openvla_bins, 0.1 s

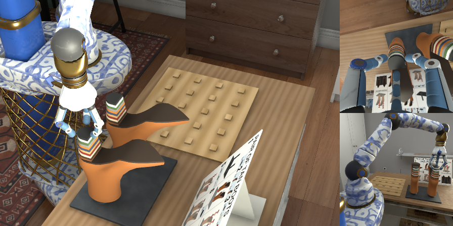R -219 39 1210, 2 76 66, 90 -30 32, 46, tips 0 -31 146, 27 15 146, -26 16 146. Base. Camera 1100, -2 -75 -66

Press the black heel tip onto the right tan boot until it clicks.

128 129 129 128 128 128 82 128 128 128 128 128 128 128 128 128 128 128 128
